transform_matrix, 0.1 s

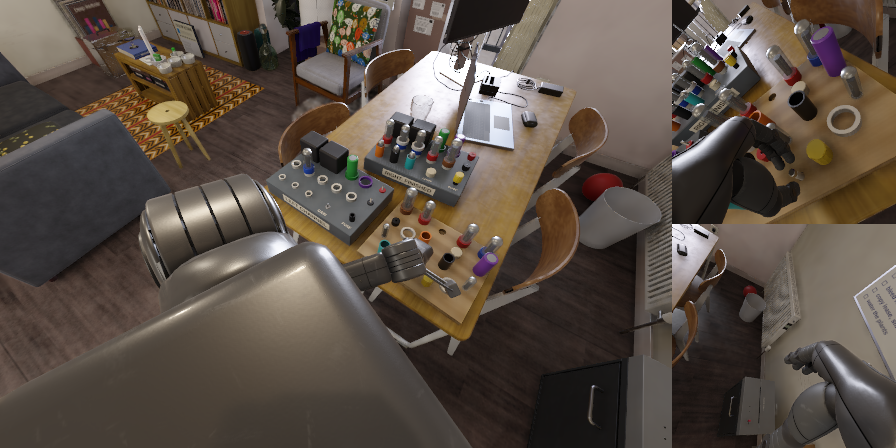R 554 -230 1335, 0 0 -100, 100 0 0, 96, tips 15 -12 123, 21 106 124, 4 106 125, -13 107 122, -28 104 102. L 372 218 797, 0 0 -100, -94 -34 0, 21, tips 15 -29 124, 24 -65 125, 6 -65 126, -10 -40 66, -21 -39 60. Base. Head 58 54. Camera 31 61 1452, 31 49 -81, 85 -53 0
right matrix: 0.001 1.000 0.000 0.554 1.000 -0.001 -0.001 -0.230 -0.001 0.000 -1.000 1.335; gripper: 0.096; thumb: 0.015 -0.012 0.123; index: 0.021 0.106 0.124; middle: 0.004 0.106 0.125; ring: -0.013 0.107 0.122; little: -0.028 0.104 0.102
left matrix: 0.339 -0.941 0.000 0.372 -0.941 -0.339 0.001 0.218 -0.001 -0.001 -1.000 0.797; gripper: 0.021; thumb: 0.015 -0.029 0.124; index: 0.024 -0.065 0.125; middle: 0.006 -0.065 0.126; ring: -0.010 -0.040 0.066; little: -0.021 -0.039 0.060
base: 0.000 0.000 0.000
head: 1.008 0.950

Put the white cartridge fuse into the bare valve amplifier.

left matrix: 0.340 -0.940 0.001 0.372 -0.940 -0.340 -0.001 0.218 0.001 -0.001 -1.000 0.788; gripper: 0.011; thumb: 0.015 -0.034 0.124; index: 0.024 -0.060 0.125; middle: 0.006 -0.059 0.126; little: -0.021 -0.040 0.059
